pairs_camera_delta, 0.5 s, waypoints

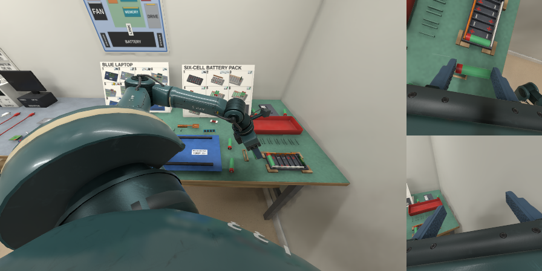R 479 75 -3, 53 -48 70, 83 12 -55, 110. L 208 52 537, 54 61 58, 5 67 -74, 64. Base. Head 53 42. Camera 489, 0 -74 -67

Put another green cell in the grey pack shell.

R: position x=+0 y=+0 z=+0 | L: position x=+101 y=+11 z=+10 rotation rx=+0.7 ry=+7.7 rz=-2.5 grip=-11 | base forward=+0 left=+0 turn_left=+0.0 | head pan=-0.1 tilt=+0.0
